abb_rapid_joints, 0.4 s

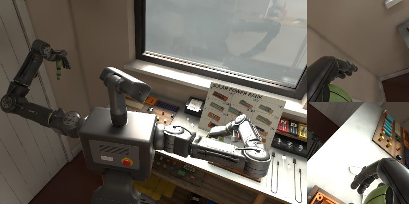R joints 69 110 -82 111 130 -69 -85, 253 -437 78, 0 -1 -100, 27 96 -1, 22, tips 15 28 125, 24 66 126, 6 65 125, -10 40 66, -21 39 60. L joints 111 83 -67 102 89 -97 18, 399 445 338, 0 0 -100, -100 0 0, 96, tips 15 12 123, 21 -106 124, 4 -106 125, -13 -107 122, -28 -104 102. Torso joints 332. Base. Camera -607 -230 1006, 78 12 -62, 17 -98 3
T_ROB_R: MoveAbsJ [68.7,110.3,-82.4,110.8,130.2,-68.8,-85.3], vmax, fine, tool0;
T_ROB_R: g_MoveTo 22.5;
T_ROB_R: Set_thumb [14.9,28.1,124.7];
T_ROB_R: Set_index [23.6,65.7,125.8];
T_ROB_R: Set_middle [6.2,65.4,125.5];
T_ROB_R: Set_ring [-10.2,40.0,65.6];
T_ROB_R: Set_little [-21.1,39.2,59.9];
T_ROB_L: MoveAbsJ [110.6,83.1,-67.4,101.7,89.4,-96.6,18.2], vmax, fine, tool0;
T_ROB_L: g_MoveTo 96.0;
T_ROB_L: Set_thumb [15.1,12.0,123.1];
T_ROB_L: Set_index [21.1,-105.6,124.2];
T_ROB_L: Set_middle [4.0,-106.2,125.3];
T_ROB_L: Set_ring [-12.5,-106.9,121.5];
T_ROB_L: Set_little [-28.1,-104.4,102.2];
Set_torso [331.7];
Set_base [0.0,0.0,0.0];

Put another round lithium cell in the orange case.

T_ROB_R: MoveAbsJ [66.8,97.8,-76.9,120.6,122.3,-58.1,-63.8], vmax, fine, tool0;
T_ROB_R: g_MoveTo 22.7;
T_ROB_R: Set_thumb [15.0,28.0,124.7];
T_ROB_R: Set_index [23.7,65.9,125.0];
T_ROB_R: Set_ring [-10.3,40.0,65.7];
T_ROB_R: Set_little [-21.5,39.3,59.4];
Set_base [0.0,-0.2,0.0];
